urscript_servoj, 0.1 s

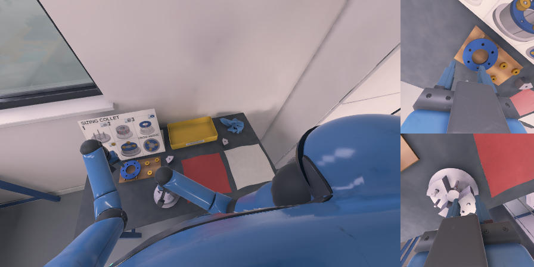R joints -43 1 103 0 -104 69, 338 30 79, -1 0 -100, -43 -90 0, 37. L joints 8 22 82 0 -103 6, 562 280 117, 1 0 -100, 24 -97 0, 54. Torso joints 810. Base. Camera 98 -28 876, 54 -22 -81, -38 -92 0
servoj([-0.7558, 0.0091, 1.8031, 0.0078, -1.8192, 1.2061]) # right
rq_move(155) # right
servoj([0.1341, 0.3765, 1.4349, 0.0023, -1.8049, 0.1074]) # left
rq_move(109) # left
set_torso([0.810])
set_base([0.000, 0.000, 0.0000])

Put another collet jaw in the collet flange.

servoj([-0.7585, 0.0071, 1.7946, 0.0074, -1.8084, 1.2084]) # right
rq_move(255) # right
servoj([0.1342, 0.3756, 1.4362, 0.0025, -1.8052, 0.1072]) # left
set_base([0.000, 0.000, 0.0001])
